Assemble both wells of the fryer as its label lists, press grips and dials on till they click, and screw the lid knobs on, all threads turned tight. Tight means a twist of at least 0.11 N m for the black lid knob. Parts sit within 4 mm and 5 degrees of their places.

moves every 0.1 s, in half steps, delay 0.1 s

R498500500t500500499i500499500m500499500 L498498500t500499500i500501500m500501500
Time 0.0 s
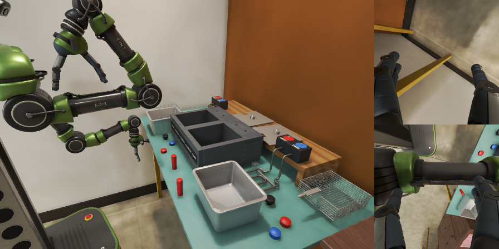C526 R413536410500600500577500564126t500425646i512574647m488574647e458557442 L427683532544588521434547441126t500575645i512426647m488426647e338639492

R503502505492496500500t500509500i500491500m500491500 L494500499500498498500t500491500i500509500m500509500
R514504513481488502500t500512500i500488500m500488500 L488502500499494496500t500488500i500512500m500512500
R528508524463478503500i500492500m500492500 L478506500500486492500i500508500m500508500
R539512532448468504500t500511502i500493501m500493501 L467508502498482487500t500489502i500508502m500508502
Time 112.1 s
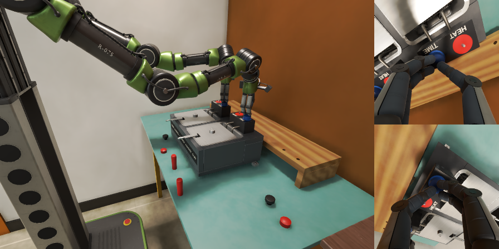C526 R566583451501600500445501417002t500490644i512509645m488510645e478539400 L549583498501600501527499596003t500509644i512489646m488489646e457524478

Rt500502499i500499500m500500501 L496528501t500507503
Lt500508504m500501500
R500526502m500500501 Lt500509504
Rt500504499 Lt500510504
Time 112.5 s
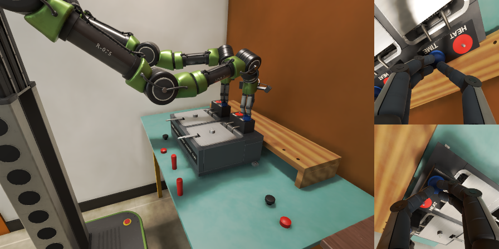C526 R566583451501600500445501417004t500488645i512509644m488509644e479539400 L549583498501600501527499596004t500509643i512488647m488488647e458522478

Lt500511505
R500522502i500500501 L496526501t500516505i500495501m500496500
R500506498t500501499i500502501m500502501 L496508499t500520504i500492500m500494499
R500488492500502502500t500497500i500506502m500505502 L493490496498496502500t500519505i500496500m500496500
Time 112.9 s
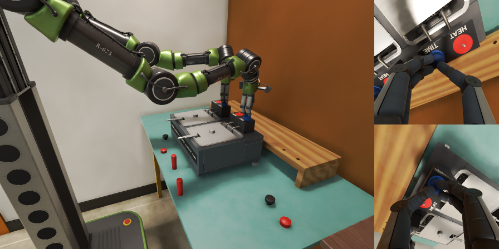C526 R566583451501600500445501417004t500488645i512509644m488510644e479538401 L549583498501600501527499596006t500510644i512486647m488487647e458522478

R502478470500508502500t500486501i500517503m500516503 L486484487498484502500t500528503i500491499m500490500
R503474442500516500500t500480501i500519502m500521502 L478472469500470500500t500514499i500488499m500487500
R502486407500524500500t500485501m500515501 L458474443500452500500t500504498i500489500m500488500
R503506382500530500500t500493500 L445480426500440498500t500497498
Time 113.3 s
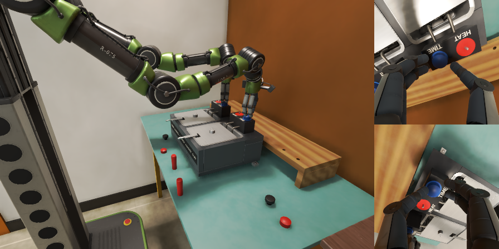C526 R567581448500600500442500419028t500476646i512522647m488522647e478541399 L548582496499600500519500598040t500534647i512477646m488478647e457525476

R507530369500534500500 L436490420499438494500t500496499
R513548372498534500500 L433500424499444485500i500499500
R512554386498532502500 L427512435497462473500
R509550400498528502500 L421520444497478461500
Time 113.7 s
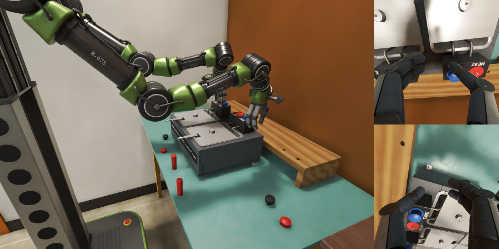C526 R568585426500600500427500431042t500469646i512529647m488529647e474547389 L538579483504600501485500599043t500531645i512471647m488471647e452532470

R506546405500528500500 L412522450497484453500
R506548397500530500500 L405524453490476447500
R508554385500532500500 L405526453482464446500
R512560378498534500500 L410528458474454448500
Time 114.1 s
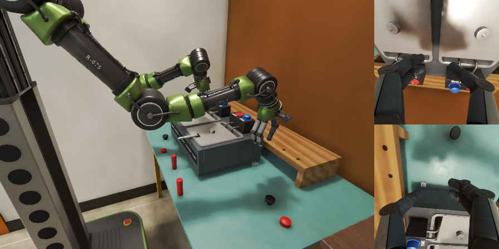C526 R571595406499600500415499447043t500469646i512529647m488530647e472550382 L523583473534594500470511595043t500531645i512471647m488471647e431552467

R512564376498534500500 L418528461468450453500
R512568378498536502500 L425526467461450460500
R509570380498536502500 L432524470456450465500
R511574384498536500500 L440520474450448472500
